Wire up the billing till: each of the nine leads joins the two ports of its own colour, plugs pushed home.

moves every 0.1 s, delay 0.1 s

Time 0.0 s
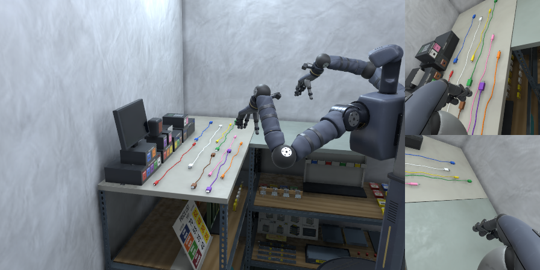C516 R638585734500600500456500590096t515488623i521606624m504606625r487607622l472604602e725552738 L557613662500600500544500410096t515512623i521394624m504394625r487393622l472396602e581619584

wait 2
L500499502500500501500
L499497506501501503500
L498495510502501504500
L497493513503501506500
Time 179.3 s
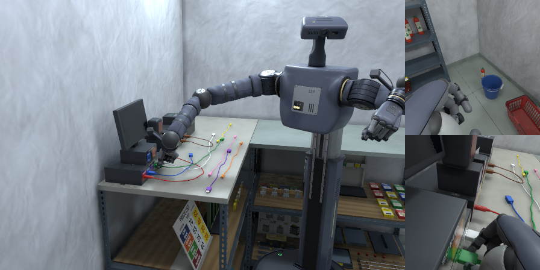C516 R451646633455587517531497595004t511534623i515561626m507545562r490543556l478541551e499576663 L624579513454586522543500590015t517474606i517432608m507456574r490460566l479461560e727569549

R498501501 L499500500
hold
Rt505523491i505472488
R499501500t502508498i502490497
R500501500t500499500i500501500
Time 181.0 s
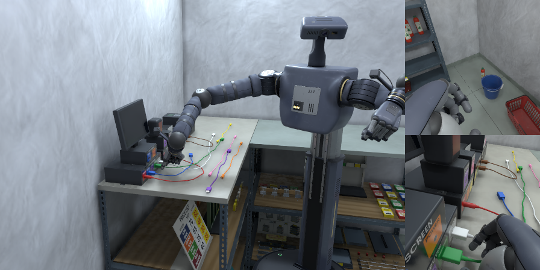C516 R458645632453586517534500594018t515524624i515570625m506543572r490541563l478540558e498573666 L623579513455586522543500590015t517474606i517432608m507456574r490460566l479461560e727570549

R536481507500512500500m500500502r500500502e496476505
R539485516500515500500l501500501e497474512
R536491526500516499500r500499501e497476516
R528496532500515499500r500499501e498480521
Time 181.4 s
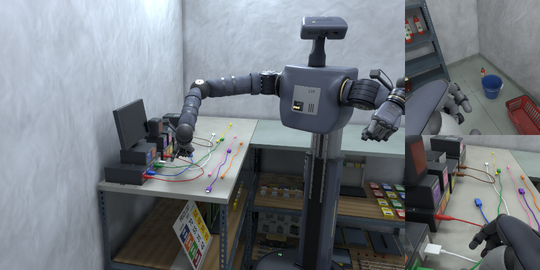C516 R471638636455586524547500588018t515524624i515571625m506543574r490541565l478539559e497565669 L624579513454586522543500590015t517474606i517432608m507456574r490460566l479461560e727569550

R521499536500514499500e499489527
R519501537500514499500e500495532
R518501538500514500500
R518500538500513500500
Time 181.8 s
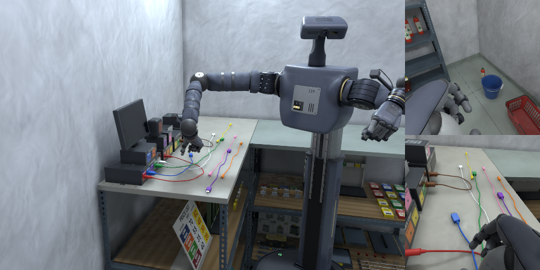C516 R482637651462587533565500576018t515524624i515571625m506543574r490540566l479540559e497559680 L623579513455586522543500590015t517474606i517432608m507456574r490460566l479461560e727569550

R518500537501513499500
R518501537501513499500
R518501537500513500500
R518501536500513500500
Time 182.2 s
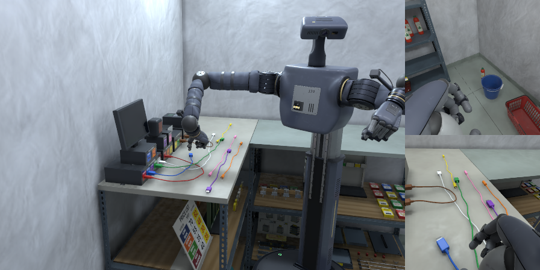C516 R491637668470586540579499561018t515524624i515571625m506543574r490540566l479540559e500560697 L624579513454586522543500590015t517474606i517432608m507456574r490460566l479461560e727569550

R518500536500513500500
R518500537500513500500
R517500537500513500500
R517501537501513500500
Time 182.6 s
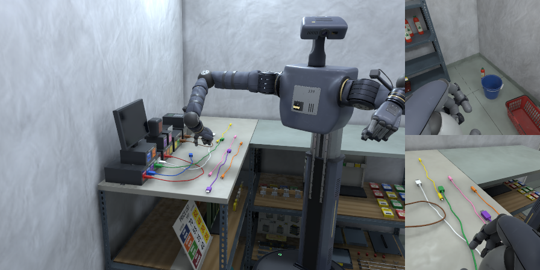C516 R500637687479587545591500542018t515524624i515571625m506543574r490540566l479540559e509561719 L623579513454586522543500590015t517474606i517432608m507456574r490460566l479461560e727569550

R518501537501513500500
R518500537500513500500
R518500537500513500500
R518501538500512499500
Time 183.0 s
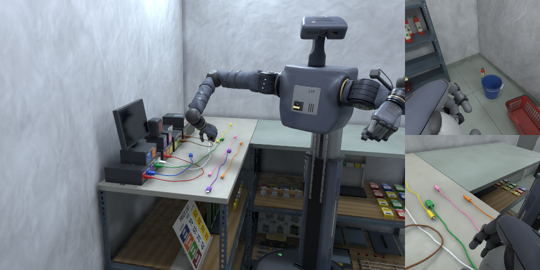C516 R507637701487586549597500525018t515524624i515571625m506543574r490540566l479540559e518562731 L623579513454586522543500590015t517474606i517432608m507456574r490460566l479461560e727569550

R518501537500512499500
R517500537500513500500e530492524
R517500537501513500500e528485519 Le501497501
R518500537501513500500e527484516
